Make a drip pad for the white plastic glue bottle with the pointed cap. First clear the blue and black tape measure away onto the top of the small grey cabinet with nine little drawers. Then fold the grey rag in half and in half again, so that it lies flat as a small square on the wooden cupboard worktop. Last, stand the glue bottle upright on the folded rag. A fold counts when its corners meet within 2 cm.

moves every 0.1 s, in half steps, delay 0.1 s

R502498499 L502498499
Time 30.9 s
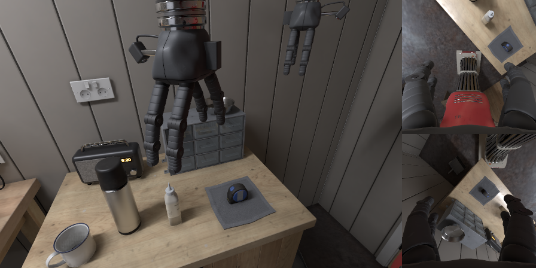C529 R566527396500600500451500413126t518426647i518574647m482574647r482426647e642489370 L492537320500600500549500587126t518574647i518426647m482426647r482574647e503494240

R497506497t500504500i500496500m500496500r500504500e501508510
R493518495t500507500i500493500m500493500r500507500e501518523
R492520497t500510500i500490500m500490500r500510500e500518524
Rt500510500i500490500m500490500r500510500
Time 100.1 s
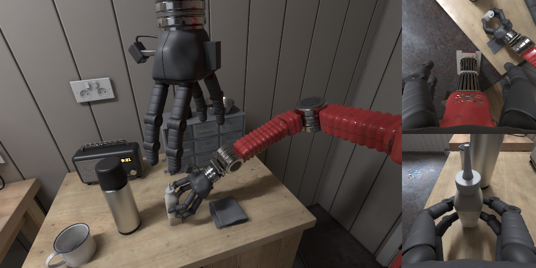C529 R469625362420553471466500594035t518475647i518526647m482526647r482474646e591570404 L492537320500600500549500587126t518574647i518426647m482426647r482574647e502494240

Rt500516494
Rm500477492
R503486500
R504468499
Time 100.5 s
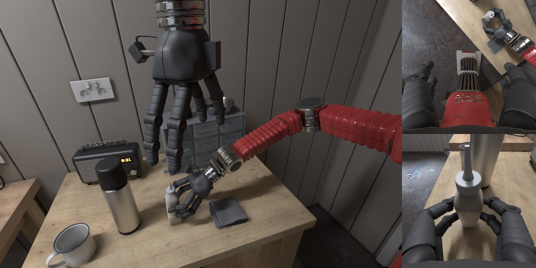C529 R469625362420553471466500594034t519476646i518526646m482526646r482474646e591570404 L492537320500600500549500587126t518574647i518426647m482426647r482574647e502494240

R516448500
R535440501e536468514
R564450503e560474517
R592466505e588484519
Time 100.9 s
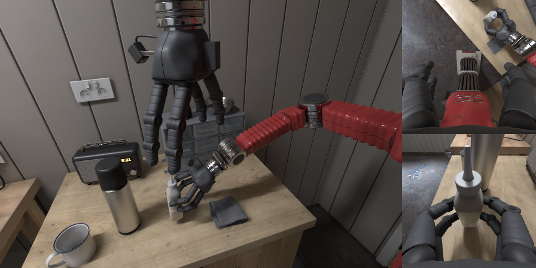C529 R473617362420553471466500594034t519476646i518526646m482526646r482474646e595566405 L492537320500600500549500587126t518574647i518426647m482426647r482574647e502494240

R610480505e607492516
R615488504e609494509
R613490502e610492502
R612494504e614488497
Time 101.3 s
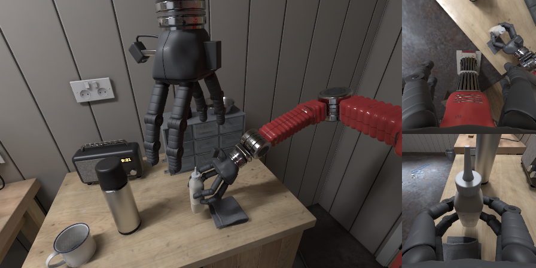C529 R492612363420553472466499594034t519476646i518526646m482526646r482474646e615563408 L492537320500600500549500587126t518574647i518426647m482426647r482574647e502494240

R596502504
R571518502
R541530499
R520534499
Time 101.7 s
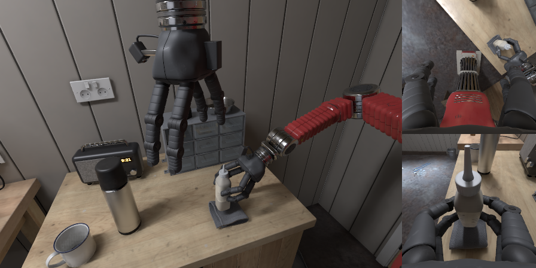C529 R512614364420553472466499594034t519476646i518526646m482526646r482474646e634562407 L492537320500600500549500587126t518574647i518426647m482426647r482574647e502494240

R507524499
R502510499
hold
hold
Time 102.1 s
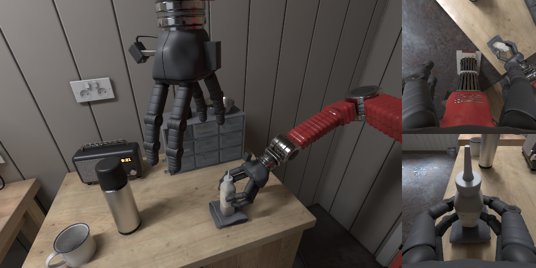C529 R514619364420553471466500594034t519476646i518526646m482526646r482474646e635564407 L492537320500600500549500587126t518574647i518426647m482426647r482574647e502494240

hold
R503498500
R503502500
R500506500
R500508500
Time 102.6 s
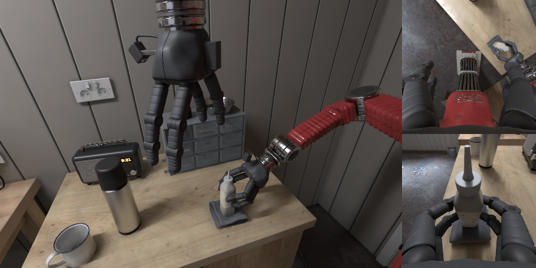C529 R514619364420553471466500594034t518476646i518526646m482526646r482474646e635564407 L492537320500600500549500587126t518574647i518426647m482426647r482574647e502494240

R502508499
R502508499
R502508499
R502496499
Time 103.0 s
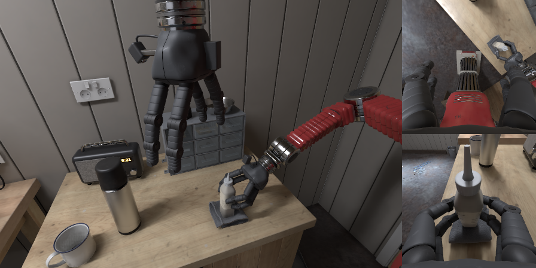C529 R514621364420553471466499594034t519476646i518526646m482526646r482474646e635565407 L492537320500600500549500587126t518574647i518426647m482426647r482574647e502494240

R503492500
hold
hold
hold
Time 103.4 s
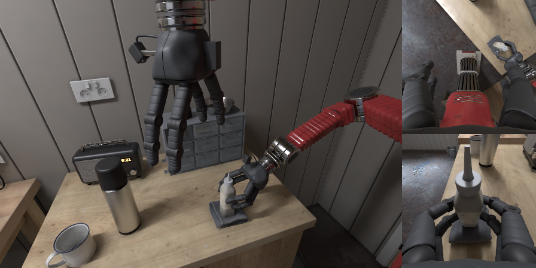C529 R514621364420553471466500594034t519476646i518526646m482526646r482474646e635564407 L492537320500600500549500587126t518574647i518426647m482426647r482574647e502494240

hold
R500498500t500511497i500483495m500483495r500516496
Rt500503499i500495499m500495499r500505499
Rt500499500i500501500m500501500r500499500
R502498499
Rm500501500
Rt500499500i500501500r500499500
Rt500497500i500503500m500503500r500497500
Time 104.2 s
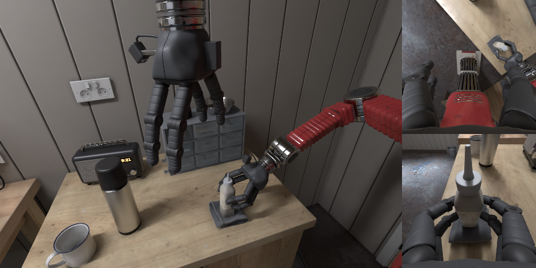C529 R514621364420553471466500594038t519474646i518528647m482528646r482472646e635565407 L492537320500600500549500587126t518574647i518426647m482426647r482574647e502494240

Rt500491500i500507500m500507500r500492500
Rt500489500i500509500m500510500r500490500
Rt500490500i500509500m500510500r500490500
Rt500494500m500506500
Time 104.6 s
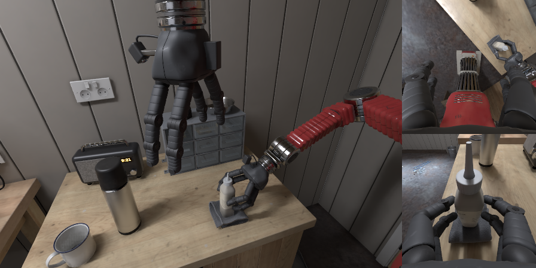C529 R514621364420553471466500594052t519466646i518534647m482534647r482466646e635565407 L492537320500600500549500587126t518574647i518426647m482426647r482574647e502494240

hold
hold
Ri500501500
R504494502
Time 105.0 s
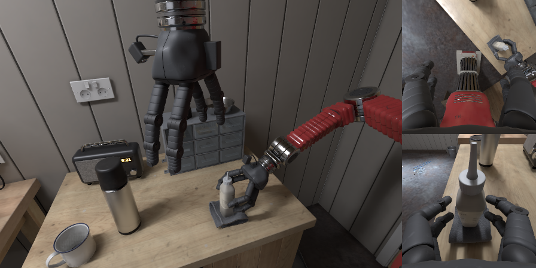C529 R514621364420553471466500594063t519460646i518539647m482539647r482460646e635565407 L492537320500600500549500587126t518574647i518426647m482426647r482574647e502494240

R517486504
R532476509
R548466516
R559454523
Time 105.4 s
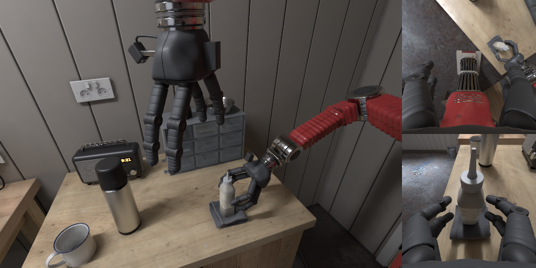C529 R517619365420553471466500594063t519460646i518540647m482539647r482460646e639563406 L492537320500600500549500587126t518574647i518426647m482426647r482574647e502494240

R567442522
R564436519
R557436517
R544444514
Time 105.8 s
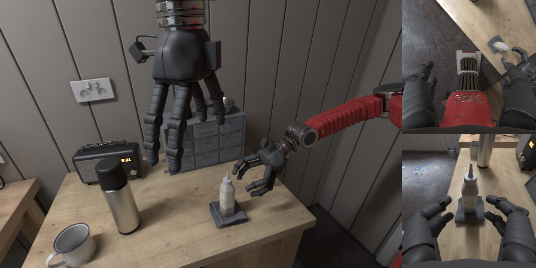C529 R530609370420553472466499594063t519460646i518540647m482539647r482460646e656560400 L492537320500600500549500587126t518574647i518426647m482426647r482574647e502494240

R532458512
R519474507
R510486502
hold
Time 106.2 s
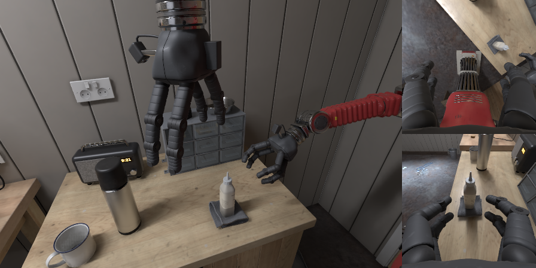C529 R537600372420553471466500594063t519460646i518540647m482539647r482460646e665559395 L492537320500600500549500587126t518574647i518426647m482426647r482574647e502494240

hold
hold
hold
hold
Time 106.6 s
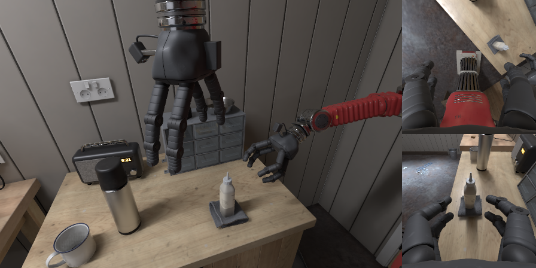C529 R537600372420553471466500594063t519460646i518540647m482539647r482460646e665559395 L492537320500600500549500587126t518574647i518426647m482426647r482574647e502494240

hold
hold
hold
hold
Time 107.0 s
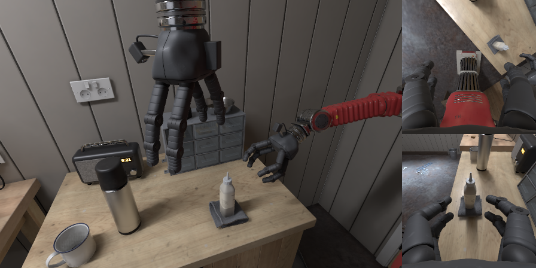C529 R537600372420553471466500594063t519460646i518540647m482539647r482460646e665559395 L492537320500600500549500587126t518574647i518426647m482426647r482574647e502494240

done
